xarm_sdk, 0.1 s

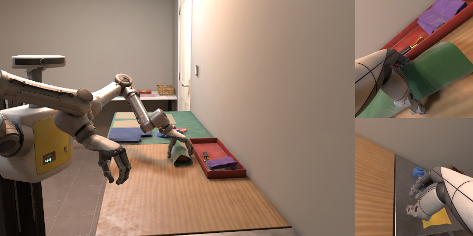R 536 -231 183, 17 0 -99, 99 0 17, 22, tips 15 32 134, 25 69 135, 7 70 135, -12 70 132. L 506 496 18, 0 0 -100, -91 -42 0, 91, tips 10 3 134, 25 -104 136, 7 -104 135, -12 -107 132. Base. Camera 997 -1060 571, -30 93 -21, 95 31 1
right.set_servo_cartesian([535.5, -231.5, 183.1, 170.3, -0.2, 90.1])
right.set_gripper_position(180)
right.move_thumb(15.4, 31.5, 134.0)
right.move_index(24.7, 69.4, 134.9)
right.move_middle(6.5, 69.9, 135.4)
right.move_ring(-11.6, 69.7, 131.6)
left.set_servo_cartesian([505.8, 496.0, 17.7, 180.0, 0.2, -65.2])
left.set_gripper_position(747)
left.move_thumb(9.8, 3.1, 133.9)
left.move_index(24.7, -104.2, 135.5)
left.move_middle(6.5, -104.4, 135.2)
left.move_ring(-11.5, -106.8, 131.7)
base.move(0.0, 0.0, 0.0)

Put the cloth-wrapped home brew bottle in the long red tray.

right.set_servo_cartesian([535.5, -231.3, 183.2, 170.3, -0.3, 90.1])
right.set_gripper_position(182)
right.move_thumb(15.0, 31.2, 134.0)
right.move_index(24.8, 69.5, 134.8)
right.move_ring(-11.6, 69.8, 131.6)
left.set_servo_cartesian([505.8, 496.0, 17.8, 180.0, 0.2, -65.2])
left.set_gripper_position(679)
left.move_thumb(10.8, -1.0, 133.9)
left.move_index(24.8, -99.5, 135.5)
left.move_middle(6.5, -99.3, 135.2)
left.move_ring(-11.5, -102.6, 131.7)
base.move(-0.1, -0.1, 0.0)
